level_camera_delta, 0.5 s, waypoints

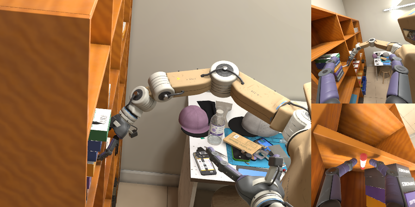R -102 1047 1318, -61 72 -33, 47 0 -88, 29, tips 0 -23 146, 0 23 147. L 248 661 857, -11 7 99, 99 13 10, 126, tips 0 75 146, 0 -74 147. Camera 1066, 5 54 84, 100 -9 0

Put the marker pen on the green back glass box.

R501503500500499500489t500506500i500494500 L501500500500500500500
